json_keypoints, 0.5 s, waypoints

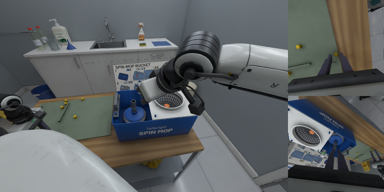R 392 211 292, 23 53 -82, -92 40 0, 12. L 85 614 48, 0 0 -100, -77 -64 0, 35. Base. Head 34 40. Camera 140 48 567, 63 43 -64, 56 -83 0
{"right": {"points": [364.4, 147.5, 390.6, 406.7, 204.2, 292.3, 376.9, 217.1, 292.3]}, "left": {"points": [84.6, 613.7, 168.1, 63.5, 596.2, 48.1, 105.7, 631.1, 48.1]}, "base": [0.0, 0.0, 0.000], "head": [0.599, 0.701]}

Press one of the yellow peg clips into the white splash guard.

{"right": {"points": [364.5, 147.6, 390.5, 406.8, 204.3, 292.2, 377.0, 217.2, 292.2]}, "left": {"points": [85.7, 614.1, 144.7, 64.6, 596.6, 24.7, 106.8, 631.5, 24.7]}}
